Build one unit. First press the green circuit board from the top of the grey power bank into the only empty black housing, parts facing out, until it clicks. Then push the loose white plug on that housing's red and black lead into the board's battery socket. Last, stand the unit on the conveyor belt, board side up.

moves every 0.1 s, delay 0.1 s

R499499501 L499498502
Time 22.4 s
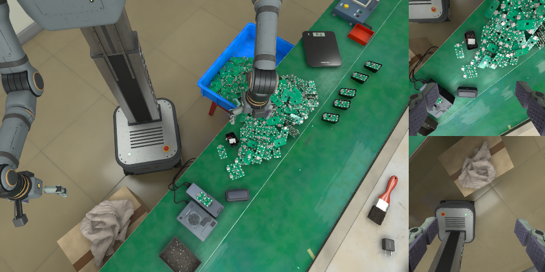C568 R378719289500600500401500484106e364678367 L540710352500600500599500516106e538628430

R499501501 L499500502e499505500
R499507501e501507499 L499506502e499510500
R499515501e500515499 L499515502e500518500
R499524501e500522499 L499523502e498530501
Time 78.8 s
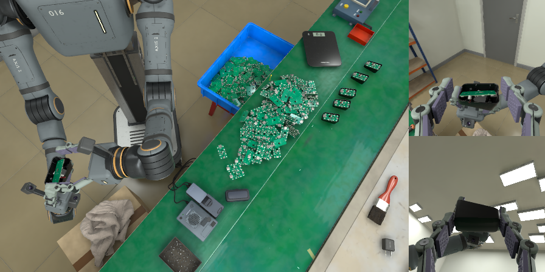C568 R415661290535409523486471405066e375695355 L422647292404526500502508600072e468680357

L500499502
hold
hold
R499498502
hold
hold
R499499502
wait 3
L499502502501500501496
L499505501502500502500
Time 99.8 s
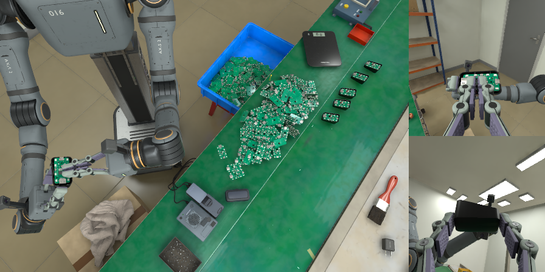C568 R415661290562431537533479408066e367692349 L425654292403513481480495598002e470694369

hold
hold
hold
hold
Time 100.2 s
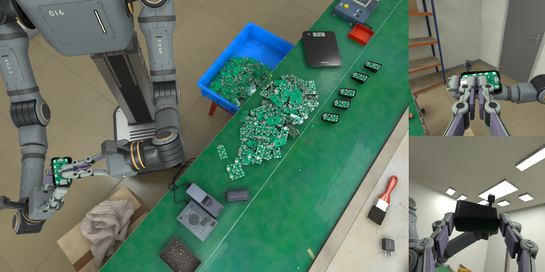C568 R415661290562431537533480408066e367692349 L425654292403513481480495598002e470694368

L499500501500499501500
L500500501500499502500
L501499501499499503500
L501499502499500504500
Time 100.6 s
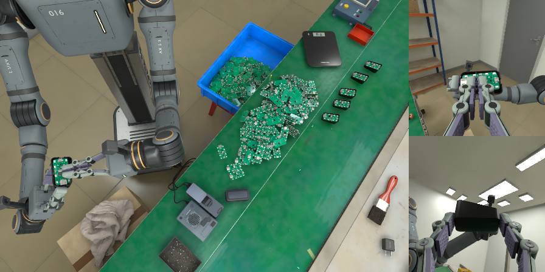C568 R415661290562431537533479408066e367692349 L425654292403512480479495598002e470694369

L501498502499500504500
L502498502499500505500
L502499501498499509500
L502500502497499513500
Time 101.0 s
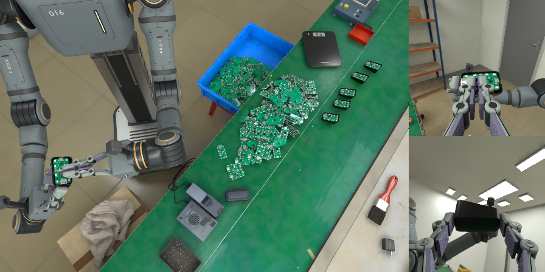C568 R415660290562431537532479408066e367692349 L426653292402507480480495598002e470695370

L502501502497499517500
L502501502496499519500
L502501502496499520500
L502501502496499520500
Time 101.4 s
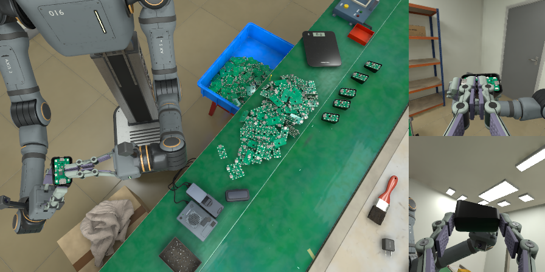C568 R415660290561430537532479408066e367692349 L427654292403488479479495598002e470699374

L501501502496499518500
L501501501497499515500
L500501501498499510500
hold
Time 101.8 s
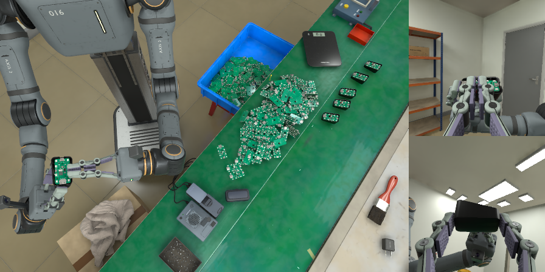C568 R415660290561430537532479408066e367692349 L427655292408468479479495598002e468703379

L500499502
hold
hold
hold
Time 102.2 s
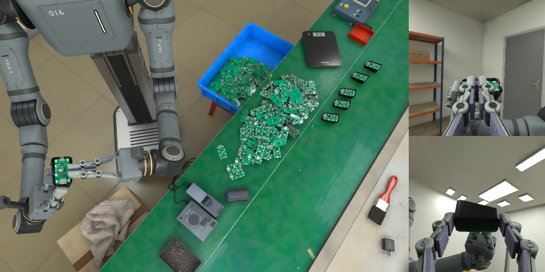C568 R415660290562430537532479408066e367692349 L427655292409465479479495598002e467703380

L500499501500500500510
L500499501500500500507
hold
hold
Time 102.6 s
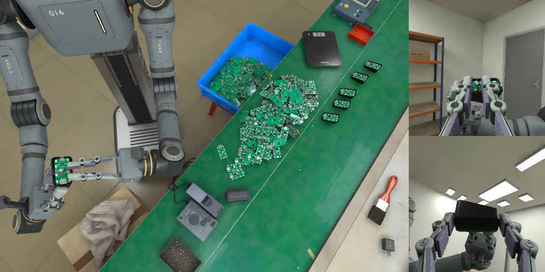C568 R415660290562430537532479408066e367692349 L427655292409465479479495598015e467703380

hold
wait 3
R499496499499501500500 L501490499499502499500
R499492496498502500500 L503481496498503496500
R498486491496505500500 L501473491498505489500
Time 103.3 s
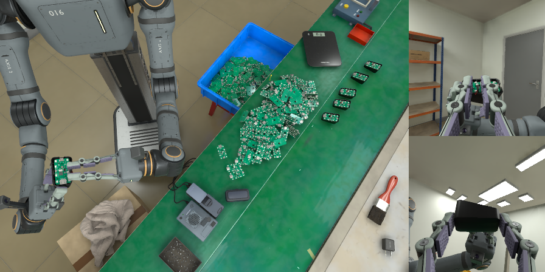C568 R415660289562431537532479408066e367692349 L427654292408466480480495598013e467703380

R498480486494507501500 L498471486498507480500
R497474482492510501500 L495466481496509471500
R496469478490512501500 L492462478495509465500
R495465475489514500500 L491458476492509461500
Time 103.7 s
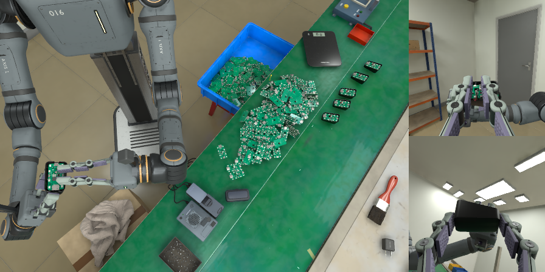C568 R415654284565434537525473407066e366688345 L427644287401487489488502599013e471692367

R495463474488514500500 L490456476491508460500
R495462475488514501500 L490456478489507459500
R495464477489514501500 L489458481488506459500
R496467480490513501500 L490463485488503460500
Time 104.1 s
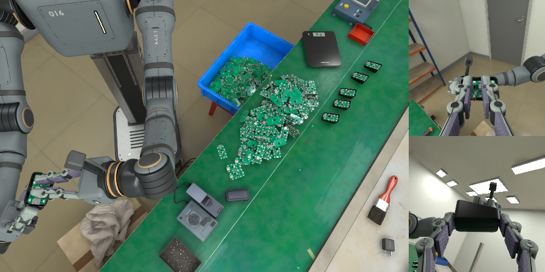C568 R413642275571439535510460409066e364677338 L424631277405530498502515599013e471662349

R496472484492511500500 L490469489488501463500
R497478489494508500500 L492479494490500471500
R499485494496505500500 L493489497492499479500
R500491498 L496496499495499488500
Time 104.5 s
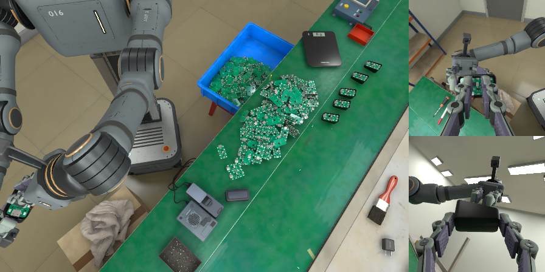C568 R412634269575442532500452412066e363668333 L420621273423564494512523596013e466629346

R501496500499502500500 L498500500497499494500
L500500501
hold
hold
